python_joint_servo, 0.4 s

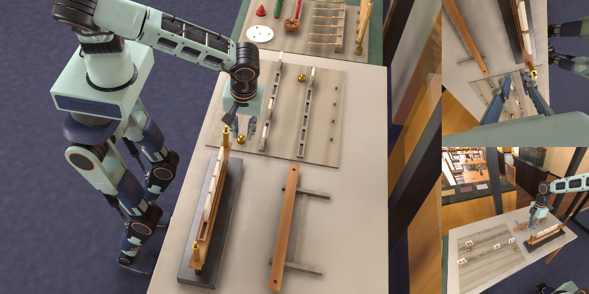R joints 73 43 70 110 -36 60 -79, 445 -121 205, -1 16 -99, -100 -1 0, 26. Torso joints 414. Base. Camera 565 -934 1145, -14 62 -77, 98 22 0
arm.servo_j([1.281, 0.744, 1.224, 1.925, -0.631, 1.048, -1.378])
arm.gripper.move(0.026)
torso.move(0.414)
base.move(0.000, 0.000, 0.000)

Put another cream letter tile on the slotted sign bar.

arm.servo_j([1.027, 0.700, 1.179, 1.990, -0.653, 0.948, -1.116])
